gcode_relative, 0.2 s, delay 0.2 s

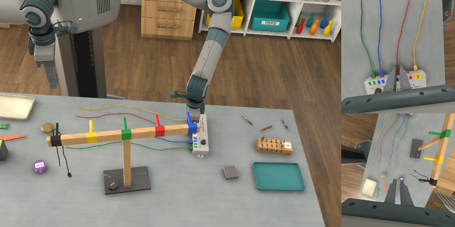R 511 -334 1197, 0 0 -100, 91 -42 0, 13. L 663 138 816, -1 -1 -100, -81 59 0, 11. Camera 1378 -564 2022, -51 43 -75, 57 82 8

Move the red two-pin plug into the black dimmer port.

T1 G91 G1 X-0.1 Y0.0 Z-0.1
T2 G91 G1 X0.5 Y0.4 Z-0.1 A0.0 B0.0 C0.0 S0.0
